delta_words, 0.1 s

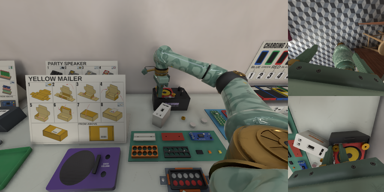R 87 329 512, 0 100 1, -18 -1 98, 19. L -425 304 -339, 0 100 1, 20 -1 98, 110. Base. Head -44 34. Camera 1262, 0 56 83, 100 0 0

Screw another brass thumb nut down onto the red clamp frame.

R up 1 cw 15 close 19 L right 0 B500500500
